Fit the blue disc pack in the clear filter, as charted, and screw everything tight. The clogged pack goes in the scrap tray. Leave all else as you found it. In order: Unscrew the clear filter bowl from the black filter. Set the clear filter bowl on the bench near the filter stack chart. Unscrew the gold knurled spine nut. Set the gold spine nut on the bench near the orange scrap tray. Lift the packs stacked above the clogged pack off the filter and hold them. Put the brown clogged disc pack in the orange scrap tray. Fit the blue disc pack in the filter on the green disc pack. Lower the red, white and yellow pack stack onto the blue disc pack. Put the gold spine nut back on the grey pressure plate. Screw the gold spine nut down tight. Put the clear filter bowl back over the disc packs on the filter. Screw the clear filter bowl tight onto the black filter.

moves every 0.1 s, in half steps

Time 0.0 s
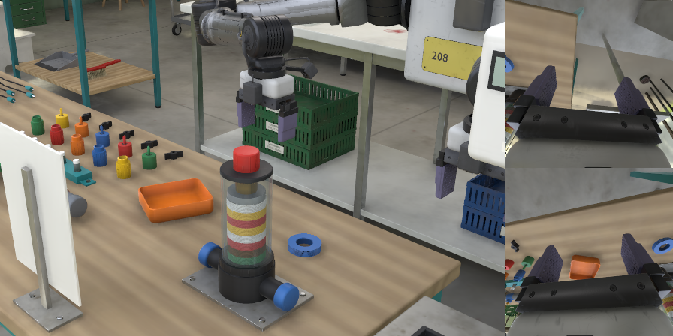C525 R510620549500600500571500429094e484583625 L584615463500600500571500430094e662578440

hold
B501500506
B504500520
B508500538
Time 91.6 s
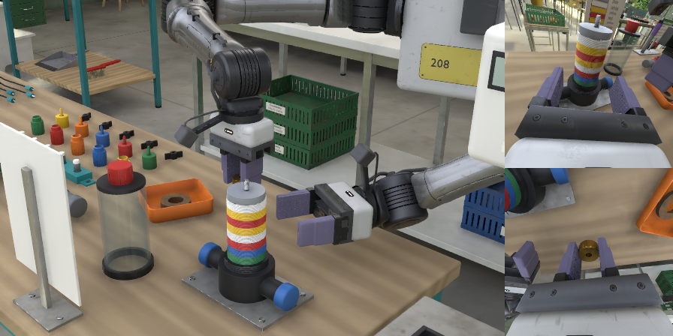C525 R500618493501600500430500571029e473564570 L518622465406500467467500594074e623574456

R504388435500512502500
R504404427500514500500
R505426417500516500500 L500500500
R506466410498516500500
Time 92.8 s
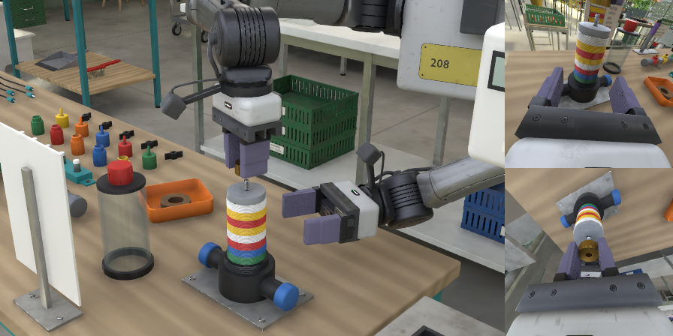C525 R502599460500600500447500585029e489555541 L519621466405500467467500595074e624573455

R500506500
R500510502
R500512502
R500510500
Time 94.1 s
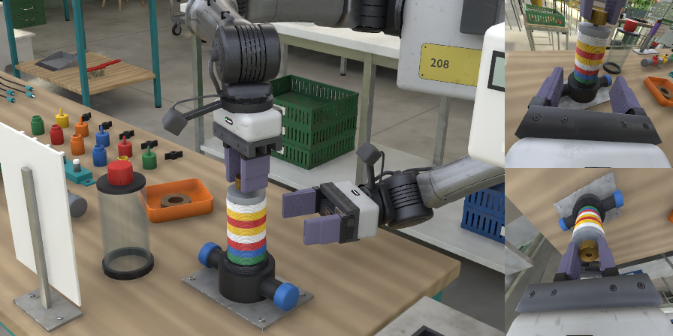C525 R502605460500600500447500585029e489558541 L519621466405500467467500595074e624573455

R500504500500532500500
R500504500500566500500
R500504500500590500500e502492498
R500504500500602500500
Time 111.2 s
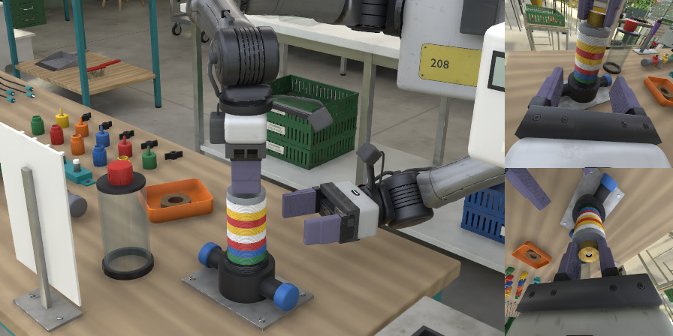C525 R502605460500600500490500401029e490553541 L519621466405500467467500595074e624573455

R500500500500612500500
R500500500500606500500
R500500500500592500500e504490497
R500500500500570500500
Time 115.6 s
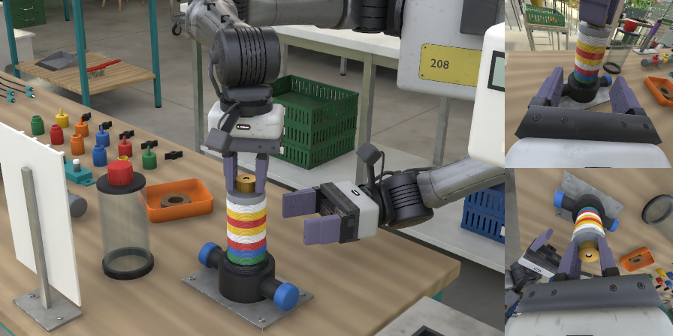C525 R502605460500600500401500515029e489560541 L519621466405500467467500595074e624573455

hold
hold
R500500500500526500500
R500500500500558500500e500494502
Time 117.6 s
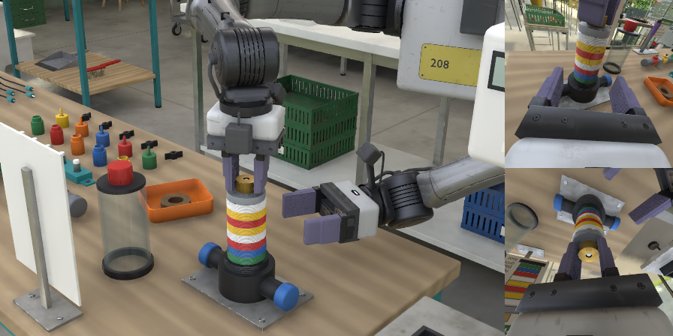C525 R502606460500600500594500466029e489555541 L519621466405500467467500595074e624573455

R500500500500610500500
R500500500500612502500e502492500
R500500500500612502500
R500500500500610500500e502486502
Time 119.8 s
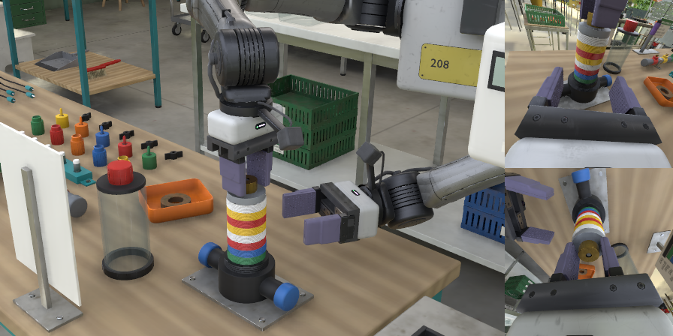C525 R502606460500600500434500425036e490552541 L519621466405500467467500595074e624573455

R500500500500400500500
R500500500500392500500
R500502500502390500500e500508500
R500500500500390500500
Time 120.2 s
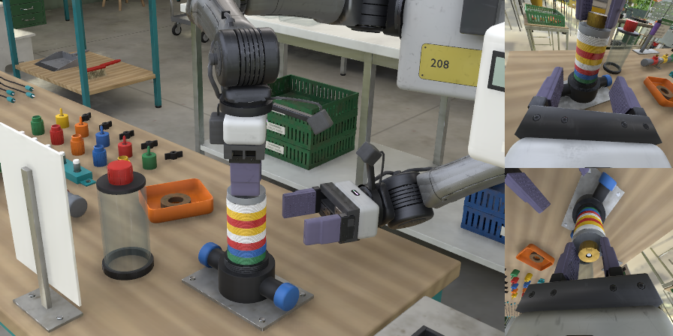C525 R502606460500600500505500400036e490553541 L519622466405500467467500595074e624574455

R500500500500390500500
R500500500500390500500e498508500
R500500500500390500500
R500500500500388500500e500504498
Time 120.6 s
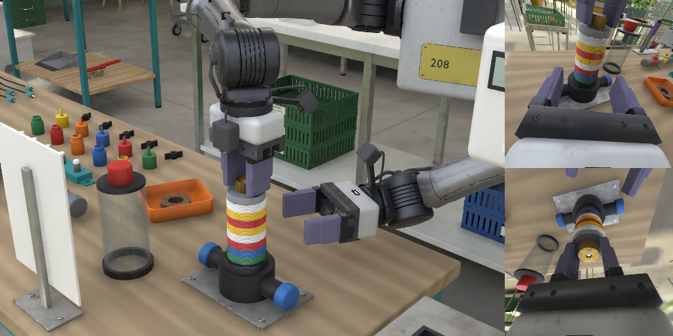C525 R502606460500600500576500435036e489555541 L519621466405500467467500595074e624573455

R500500500500388500500
R500500500500390500500
R498500500500390500500e498504502
R500500500500390500500
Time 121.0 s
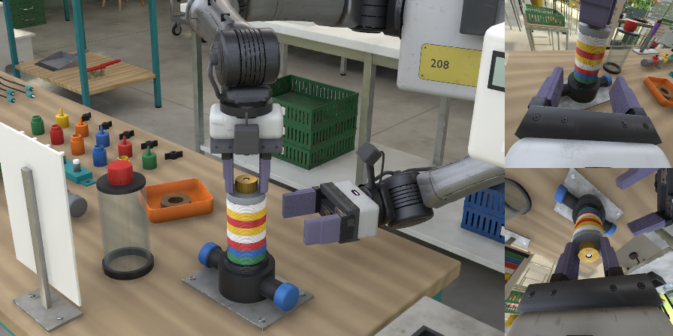C525 R502606460500600500599500512036e489557541 L519621466405500467467500595074e624573455

R500500500500390500500
R500502500500390500500e500504498
R500500500500390500500
R500498500500390500500
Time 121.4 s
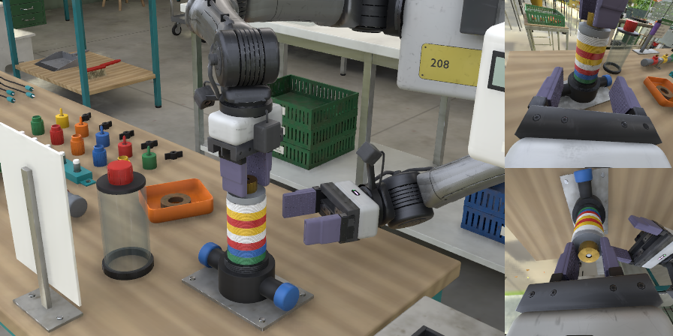C525 R502606460500600500559500581036e489558541 L519621466405500467467500595074e624573455

R500500500500390500500
R500500500500390500500e500502500
R500500500500390500500
R500500500500388500500
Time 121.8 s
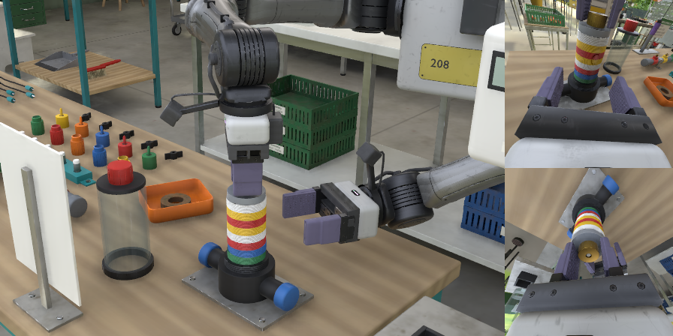C525 R502606460500600500481500598036e489559541 L519622466405500467467500595074e624574455

R500500500500388500500e500500500
R500500500500390500500
R500500500500390500500
R500502500500400500500
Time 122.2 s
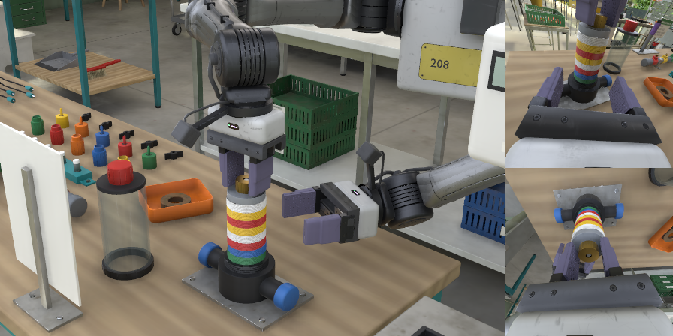C525 R502606460500600500415500553036e489560541 L519621466405500467467500595074e624573455

R500500500500416500464e500500500
R500500500500448500500
R500500500500480500500
R500500500
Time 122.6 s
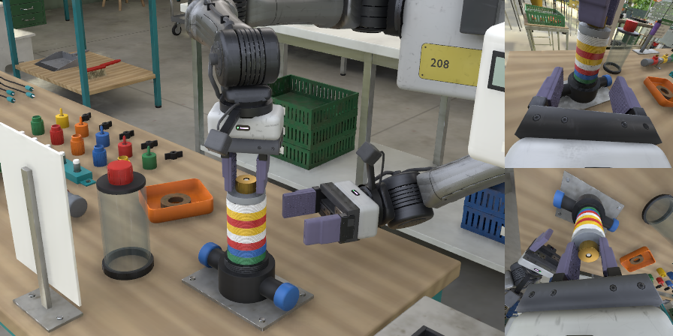C525 R502606460500600500401500515029e489560541 L519621466405500467467500595074e624573455

R500500500500500500500
hold
R500500500500502500500
R500500500500528500500
R500500500500562500500
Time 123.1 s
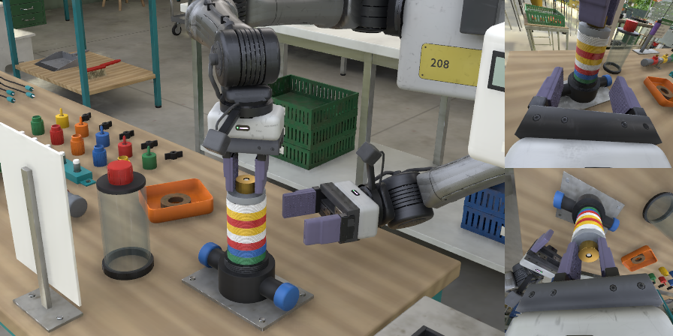C525 R502606460500600500403500522029e489560541 L519621466405500467467500595074e624573455

R500500500500590500500e500494502
R500500500500606500500
R500500500500616500500
R500500500500618500500e500492502
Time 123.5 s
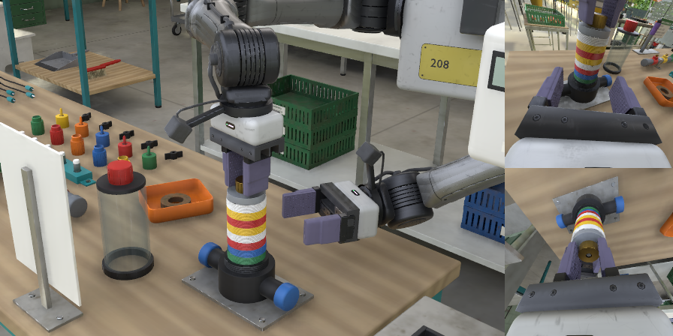C525 R502606460500600500444500583029e489560541 L519621466405500467467500595074e624573455

R500500500500618500500
R500500500500618500500
R500500500500618500500e500494502
R500500500500618500500
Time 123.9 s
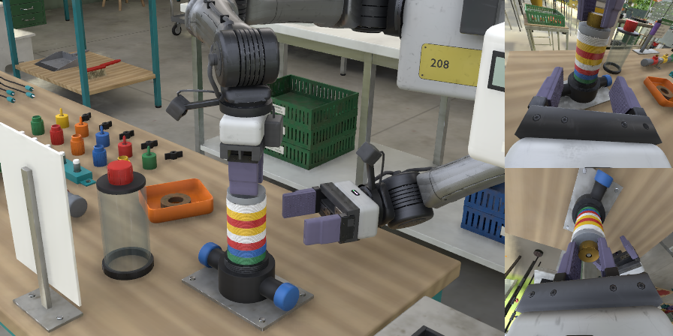C525 R502606460500600500527500596029e489558541 L519621466405500467467500595074e624574455

R500500500500618502500
R500500500500618502500e502494498
R500500500500620500500
R500500500500620500500e502488500
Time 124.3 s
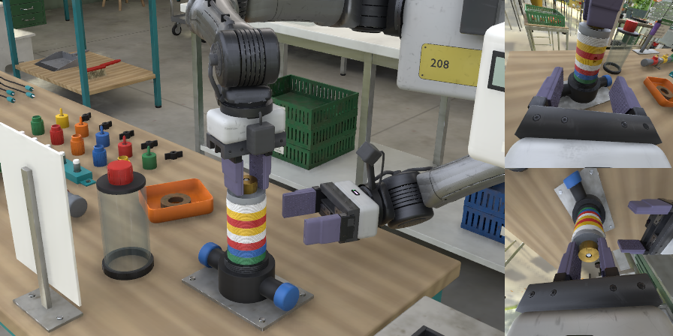C525 R502606460500600500592500540029e489557541 L519621466405500467467500595074e624573455

R500500500500618500500
R500500500500618500500
R500500500500618500500e502490500
R500500500500620500500
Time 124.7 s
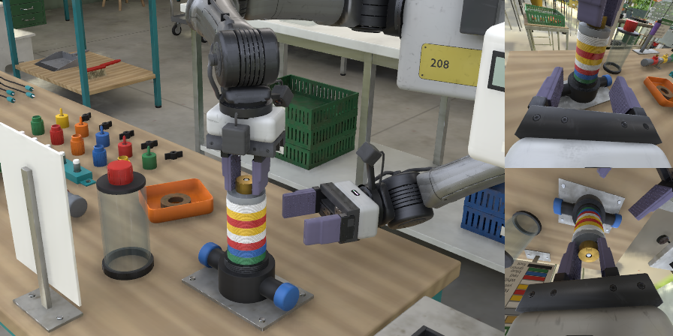C525 R502606460500600500590500456029e489555541 L519622466405500467467500595074e624574455

R500500500500620500500
R500500500500618502500
R500500500500618502500e502488502
R500500500500618500500
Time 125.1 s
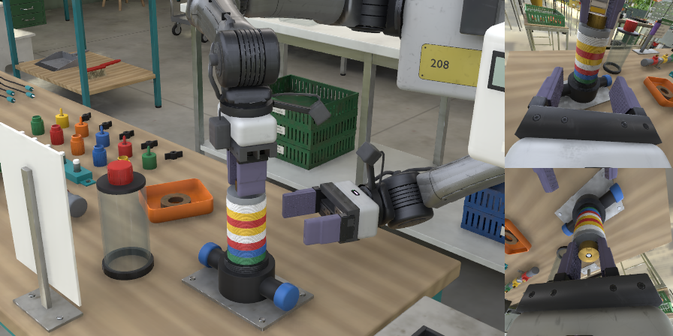C525 R502606460500600500523500403029e490554541 L519621466405500467467500595074e624573455

R500500500500604500500
R500500500500586500500e502490502
R500500500500566500500
R500500500500550500500
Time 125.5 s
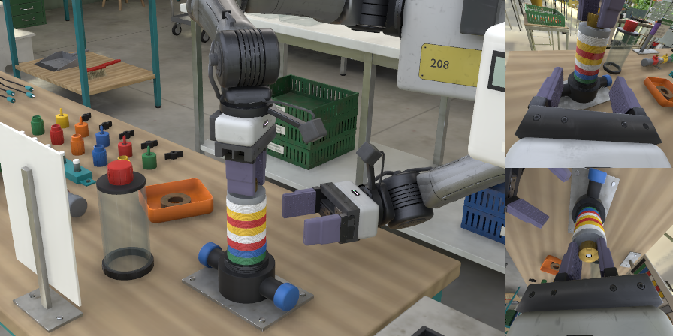C525 R502606460500600500460500408027e490552541 L519621466405500467467500595074e624574455

R500500500500530500500
hold
hold
R500500500500518500500
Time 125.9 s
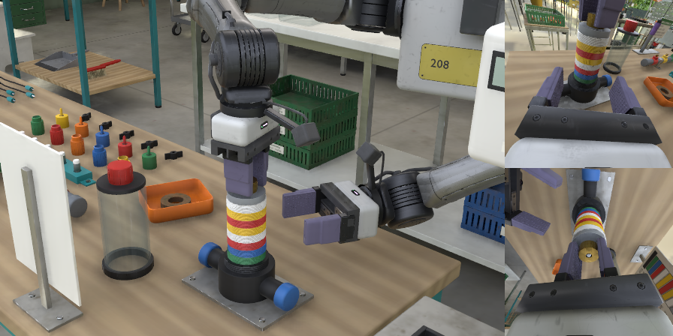C525 R502606460500600500449500414027e490552540 L519621466405500467467500595074e624573455

R500500500500534500500
R500500500500540500500
R500500500500538500500
R500500500500532500500e502492500
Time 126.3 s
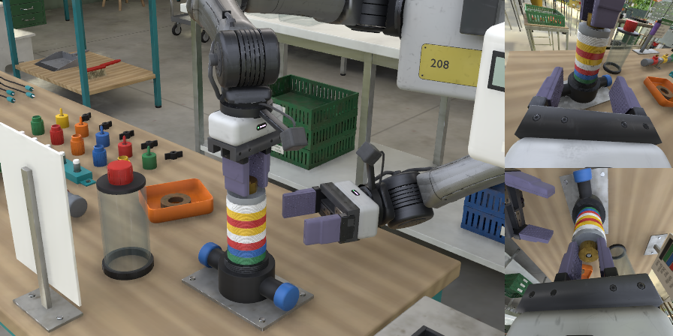C525 R502606460500600500430500429027e490552540 L519621466405500467467500595074e624573455

R500500500500524500500
R500500500500514500500
R500500500500508500500
hold
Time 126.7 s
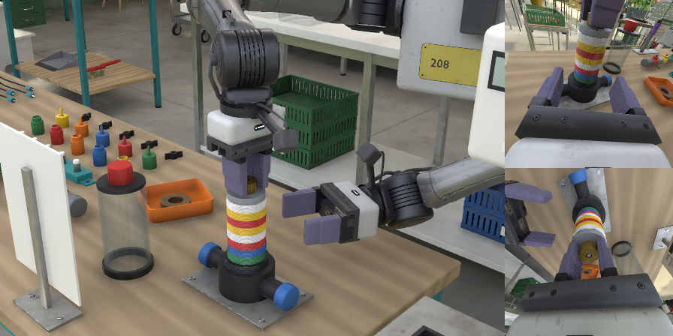C525 R502606460500600500423500436027e490551540 L519621466405500467467500595074e624573455

hold
R500500500500504500513
hold
hold
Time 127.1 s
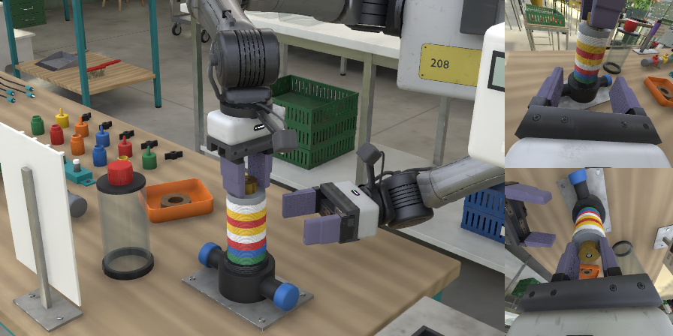C525 R502606460500600500422500437037e490551540 L519621466405500467467500595074e624573455

hold
hold
hold
R500494500500490500520
R500484500500470500500
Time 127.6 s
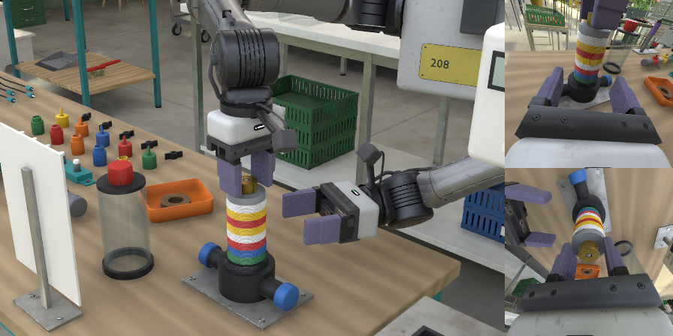C525 R502606460500600500424500435049e490551540 L519621466405500467467500595074e624573455

R500470500500450500500
R500460500500434500500
R496458501500424500500e502484502
R492460503500422500500e501484504
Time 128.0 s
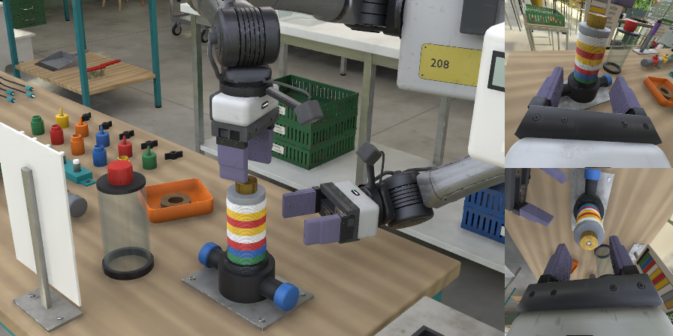C525 R502598460500600500460500408060e490549541 L519621466405500467467500595074e624573455

R483470506500422500500e497490506
R469480510502422500500
R450492517502416500500
R430504523500408500500
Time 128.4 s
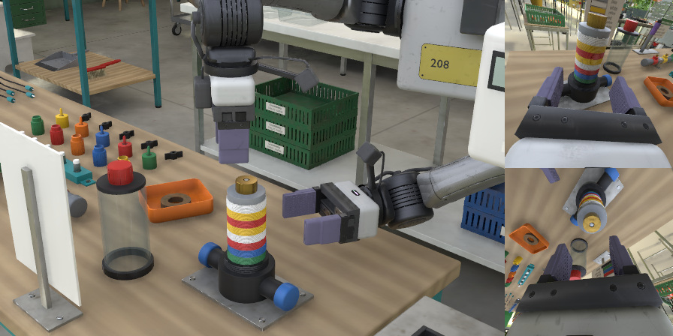C525 R495593462500600500519500402060e489548543 L519621466405500467467500595074e624573455

R417512529500400500500e474518534
R411512532500396500500e476516531
R409512532500396500500e479514527
R409512530500396500500e483516522
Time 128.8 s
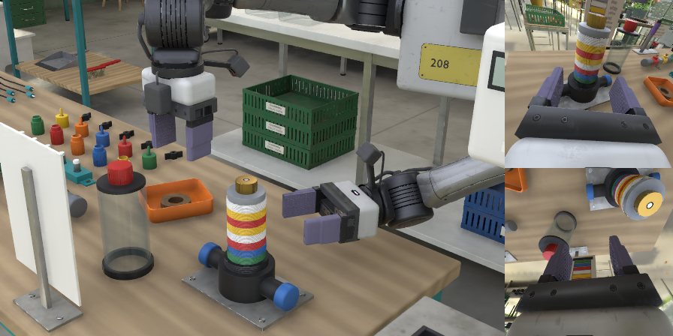C525 R476596469500600500581500441060e484552550 L519621466405500467467500595074e624573455

R411512530500396500500e486516518
R415512529500400500500e490512513
R428510524500416500500
R448506517500440500500
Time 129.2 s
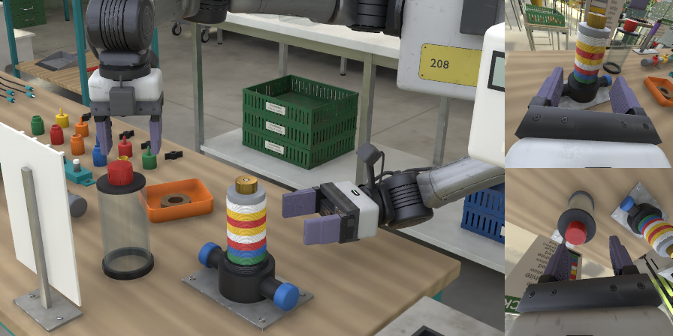C525 R459598475501600500600499508060e481555553 L519621466405500467467500595074e624573455

R471504510500464502500
R488502504500484502500
hold
hold
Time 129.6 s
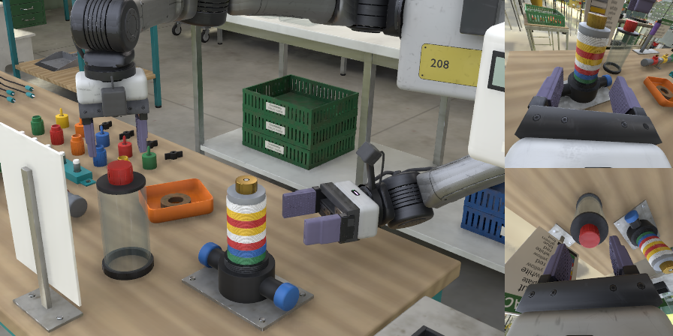C525 R455599476500600500597500524060e481556553 L519621466405500467467500595074e624573455

hold
R500522500500500500494
R500544502
R502554502
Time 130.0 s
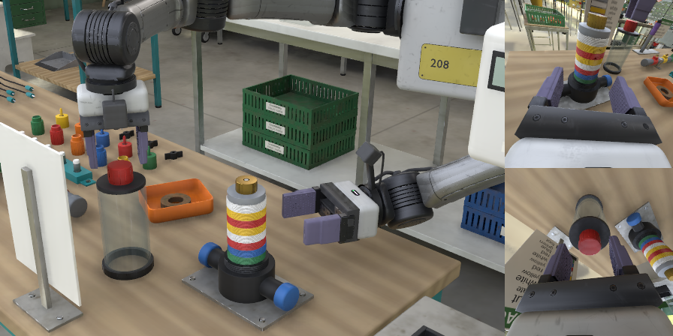C525 R455605476500600500597500524055e481558554 L519621466405500467467500595074e624573455

R502546500
R500528500
hold
R500500500
R500500500500500500460
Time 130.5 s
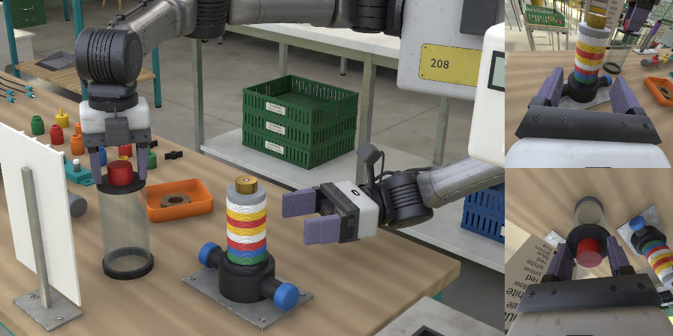C525 R455610476500600500597500524054e480562554 L519621466405500467467500595074e624573455

R500500500500500500460
R500500500500500500460
hold
R500500500500500500460
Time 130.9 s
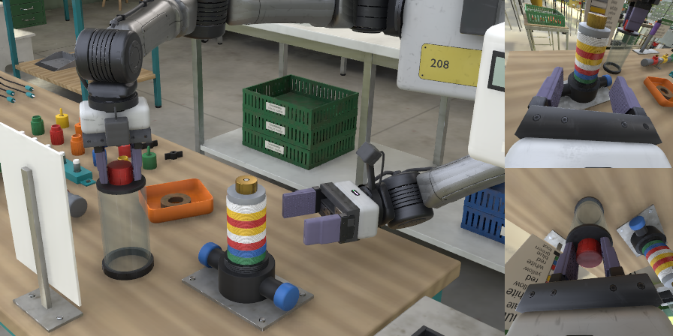C525 R455610476500600500597500524035e480562554 L519621466405500467467500595074e624573455

R500500500500500500463
hold
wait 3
R500472500500506500500
R504442499500510500500
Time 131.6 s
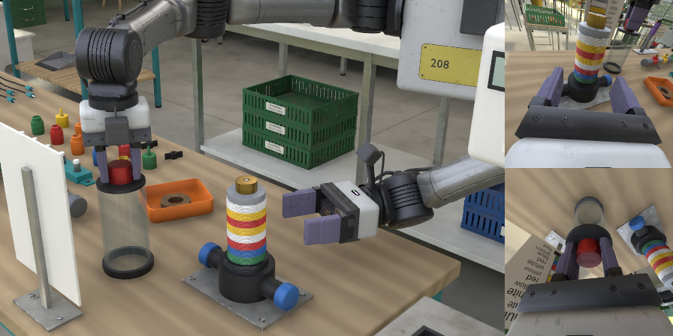C525 R455608477500600501597500523034e480561554 L519622466405500467467500595074e624573455

R511416494500502500500e508456497
R523404489500486500500e513448492
R538394485500462500500e517446488
R552394483500444500500e520448485
